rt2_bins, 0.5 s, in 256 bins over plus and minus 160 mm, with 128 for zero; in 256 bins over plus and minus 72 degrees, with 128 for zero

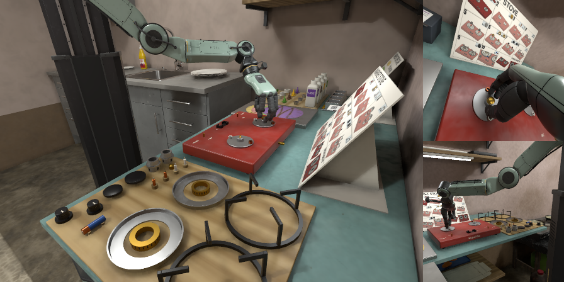R 257 661 85, 0 0 -100, 98 20 0, 28, tips 19 32 148, 31 79 150, 9 79 150, -13 49 80. Base. Camera 1005 258 373, -88 21 -43, 26 97 -4

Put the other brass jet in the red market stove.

0 133 115 154 128 128 137 194 128 128 128 128 128 128 128 128 128 128 128 128 128 128 128
